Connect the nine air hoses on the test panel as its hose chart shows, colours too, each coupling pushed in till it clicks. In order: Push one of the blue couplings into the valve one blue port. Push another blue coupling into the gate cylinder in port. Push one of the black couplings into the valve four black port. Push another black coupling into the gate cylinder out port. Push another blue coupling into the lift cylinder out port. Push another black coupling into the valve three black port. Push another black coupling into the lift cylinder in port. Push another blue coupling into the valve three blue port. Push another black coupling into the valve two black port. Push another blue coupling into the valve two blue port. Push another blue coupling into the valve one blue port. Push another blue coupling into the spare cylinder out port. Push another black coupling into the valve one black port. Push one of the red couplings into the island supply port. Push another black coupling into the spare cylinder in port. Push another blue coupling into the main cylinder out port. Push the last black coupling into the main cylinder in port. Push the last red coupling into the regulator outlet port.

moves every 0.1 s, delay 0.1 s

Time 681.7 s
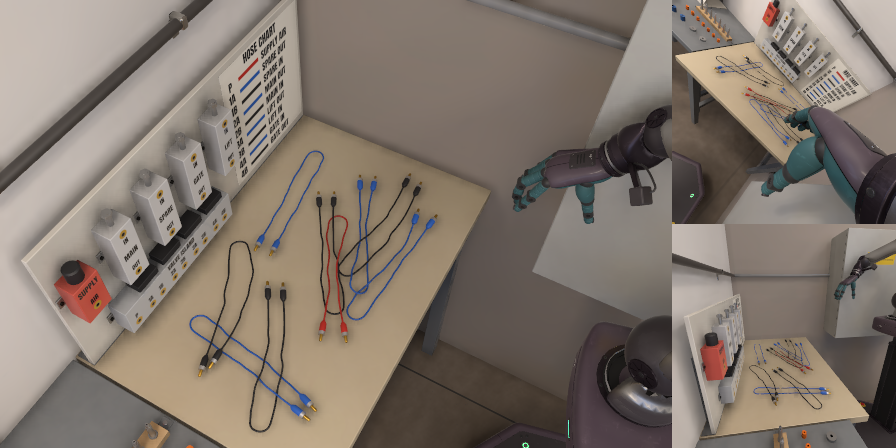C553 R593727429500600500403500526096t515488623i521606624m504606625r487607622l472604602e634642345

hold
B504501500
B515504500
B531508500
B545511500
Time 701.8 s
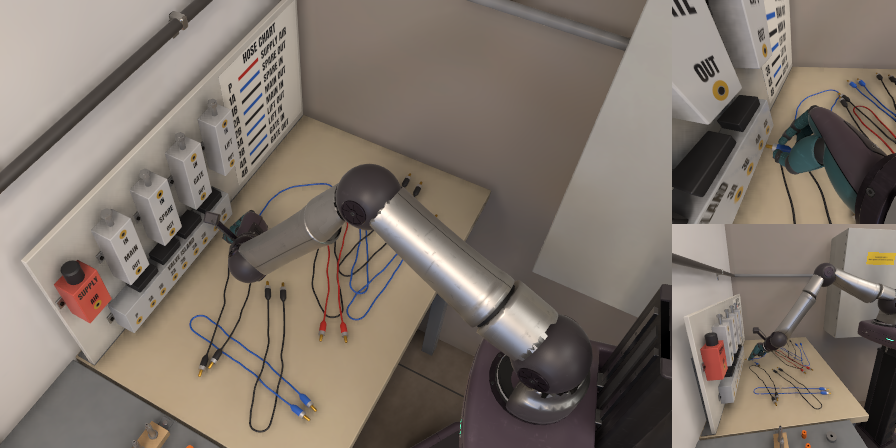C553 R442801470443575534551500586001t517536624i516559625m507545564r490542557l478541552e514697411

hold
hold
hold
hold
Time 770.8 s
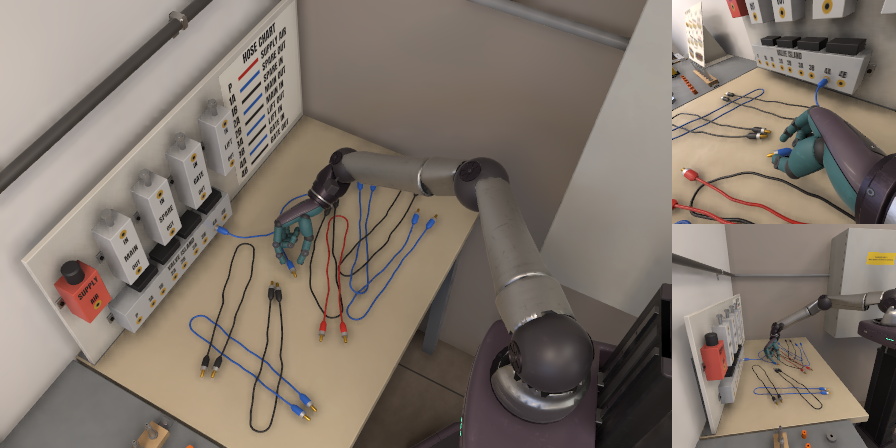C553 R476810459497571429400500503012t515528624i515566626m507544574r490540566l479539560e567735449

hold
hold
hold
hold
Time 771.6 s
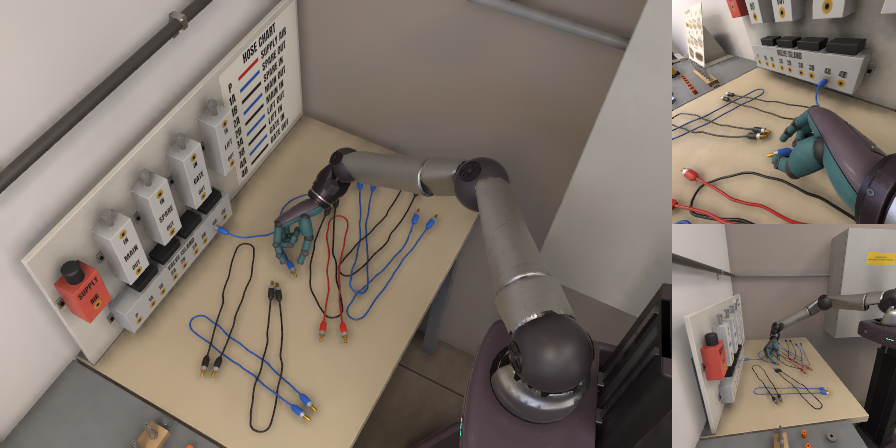C553 R476810459497571429400500503012t515528624i515566626m507544574r490540566l479539560e567735449

hold
hold
hold
hold
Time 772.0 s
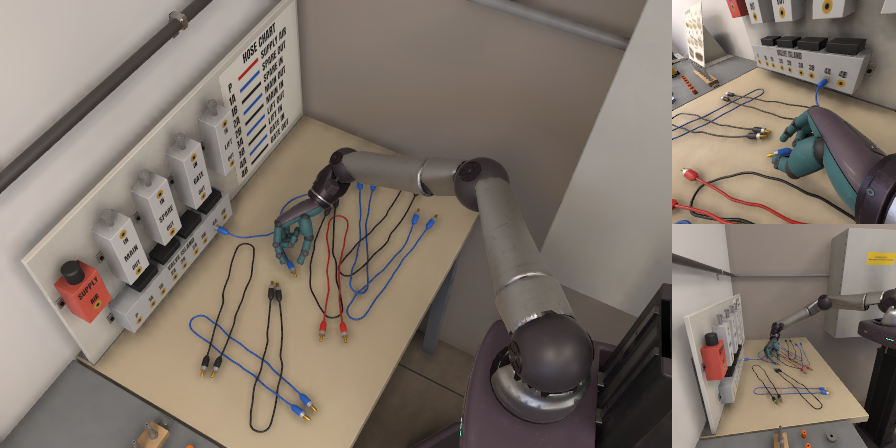C553 R476810459497571429400500503012t515528624i515566626m507544574r490540566l479539560e567735449

hold
hold
hold
hold
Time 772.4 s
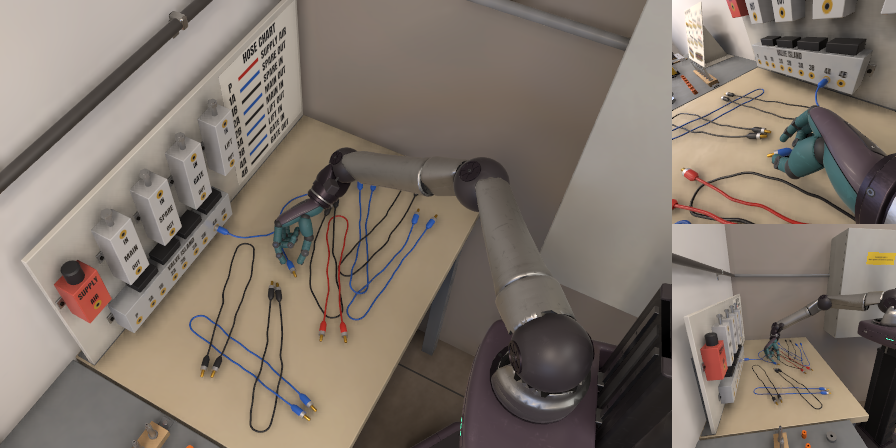C553 R476810459497571429400500503012t515528624i515566626m507544574r490540566l479539560e567735449

hold
hold
hold
hold
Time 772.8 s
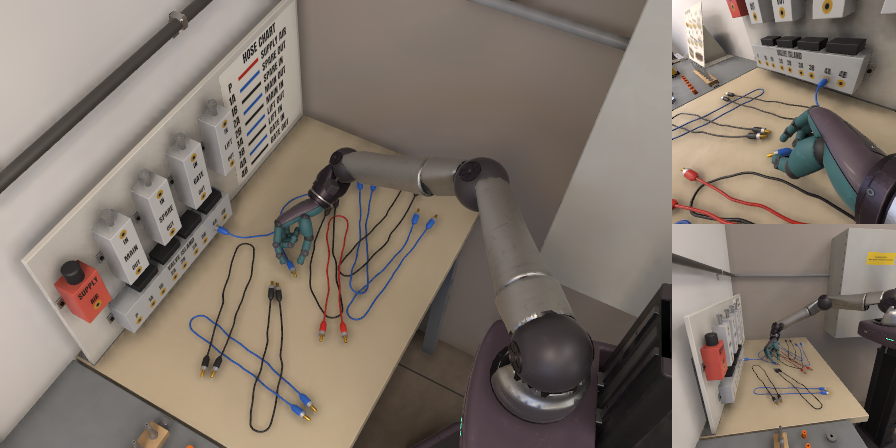C553 R476810459497571429400500503012t515528624i515566626m507544574r490540566l479539560e567735449

hold
hold
hold
hold
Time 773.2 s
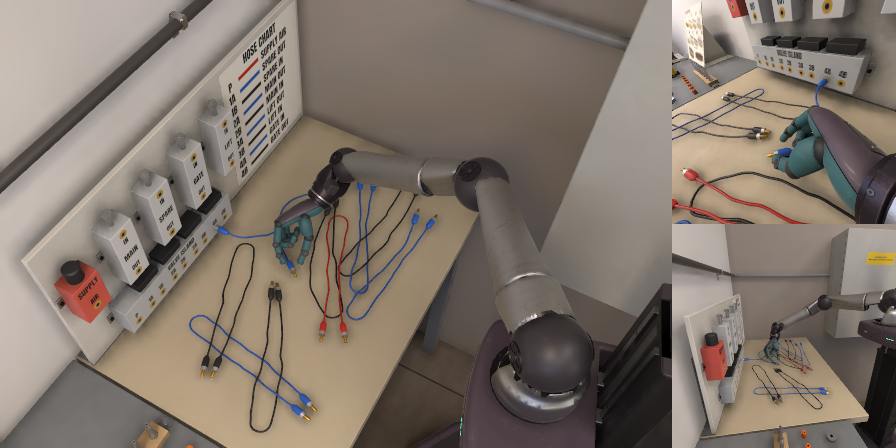C553 R476810459497571429400500503012t515528624i515566626m507544574r490540566l479539560e567735449

hold
hold
hold
hold
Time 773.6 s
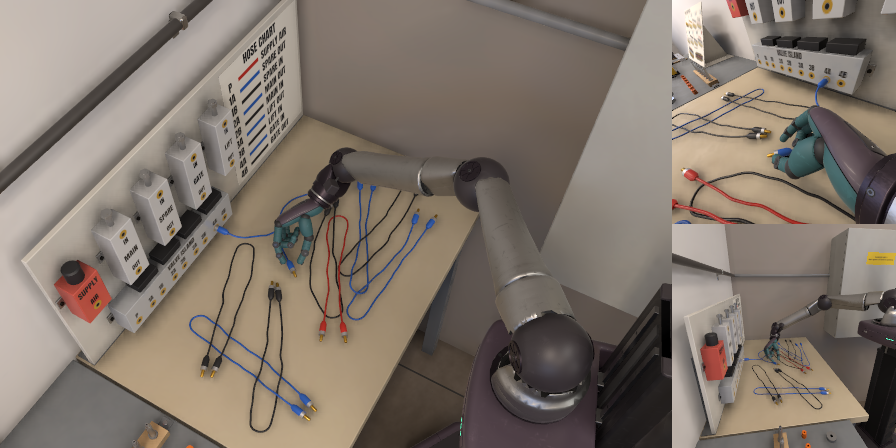C553 R476810459497571429400500503012t515528624i515566626m507544574r490540566l479539560e567735449

hold
hold
hold
hold
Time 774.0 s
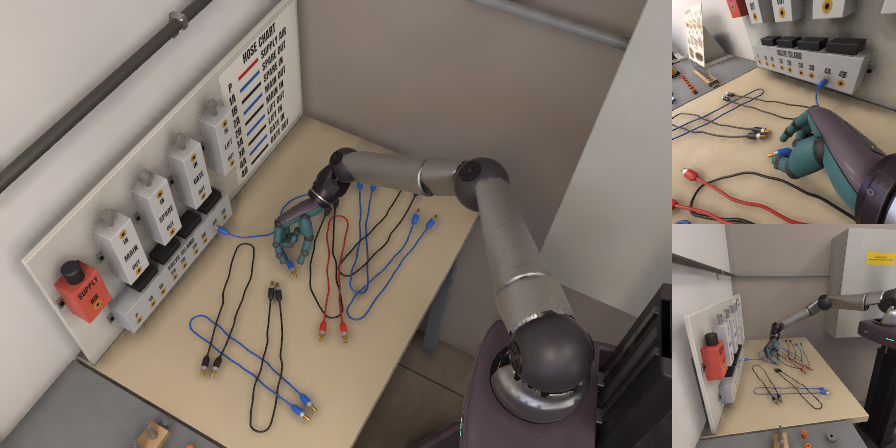C553 R476810459497571429400500503012t515528624i515566626m507544574r490540566l479539560e567735449

hold
hold
hold
hold
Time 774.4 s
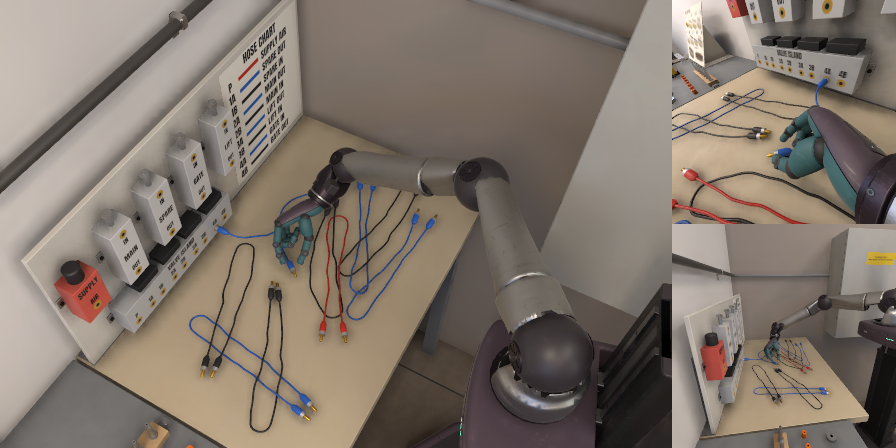C553 R476810459497571429400500503012t515528624i515566626m507544574r490540566l479539560e567735449

hold
hold
hold
hold
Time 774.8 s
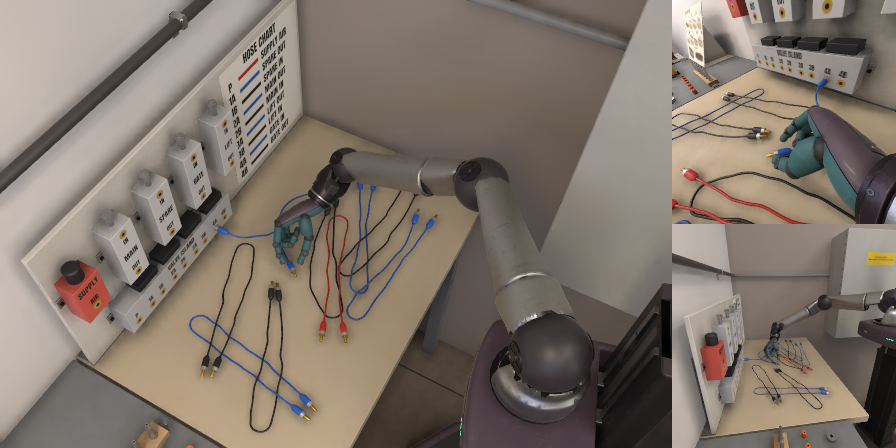C553 R476810459497571429400500503012t515528624i515566626m507544574r490540566l479539560e567735449

hold
hold
hold
hold
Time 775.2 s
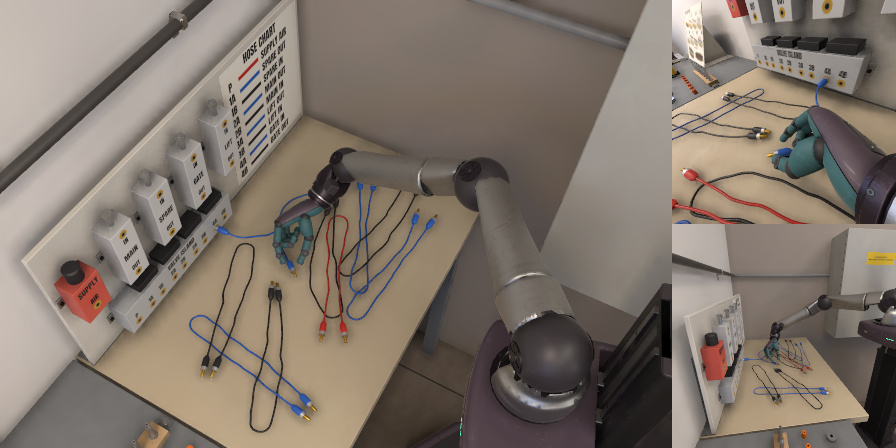C553 R476810459497571429400500503012t515528624i515566626m507544574r490540566l479539560e567735449

hold
hold
hold
hold
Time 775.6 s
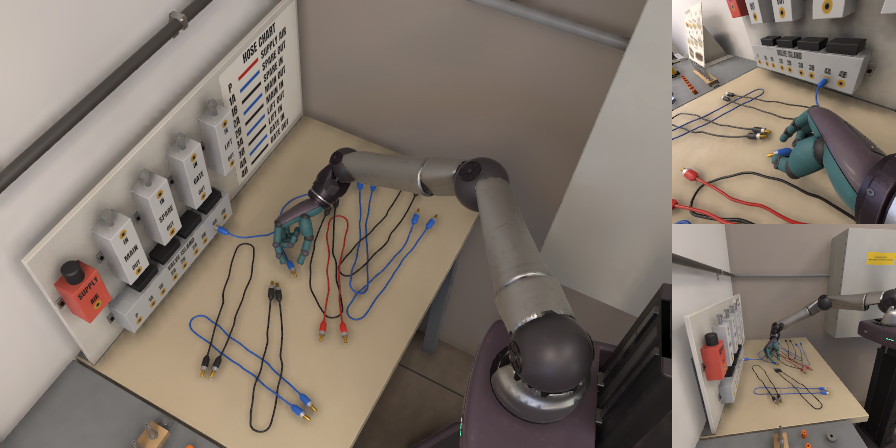C553 R476810459497571429400500503012t515528624i515566626m507544574r490540566l479539560e567735449

hold
hold
hold
hold
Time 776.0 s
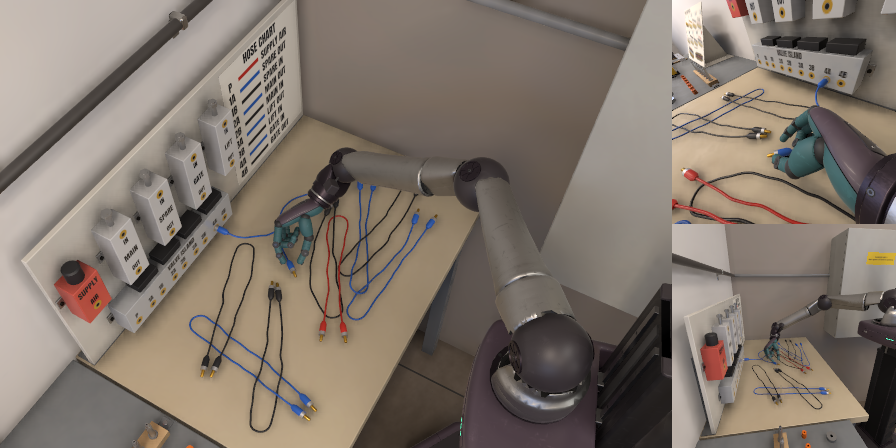C553 R476810459497571429400500503012t515528624i515566626m507544574r490540566l479539560e567735449

hold
hold
hold
hold
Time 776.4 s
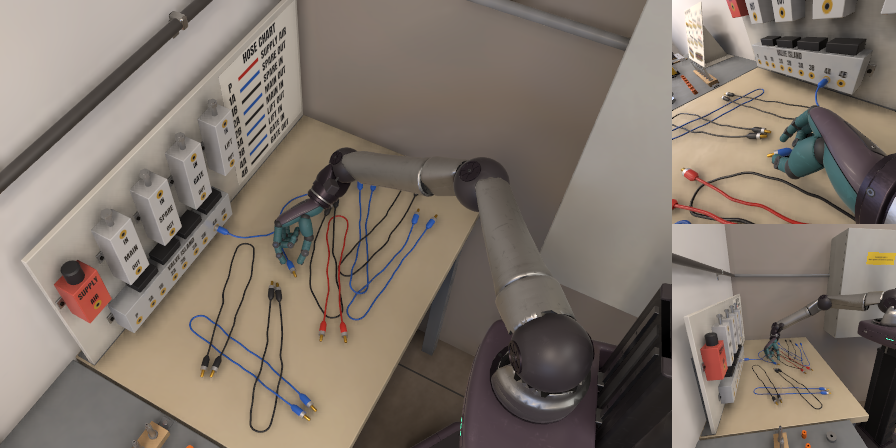C553 R476810459497571429400500503012t515528624i515566626m507544574r490540566l479539560e567735449

hold
hold
hold
hold
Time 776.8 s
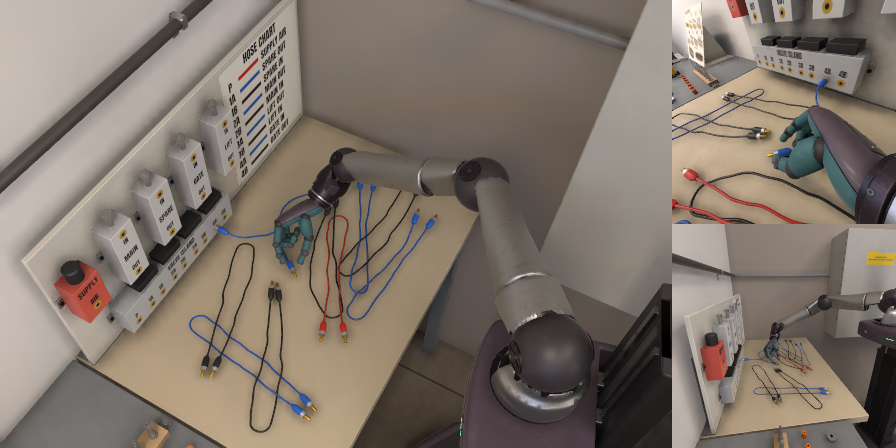C553 R476810459497571429400500503012t515528624i515566626m507544574r490540566l479539560e567735449

hold
hold
hold
hold
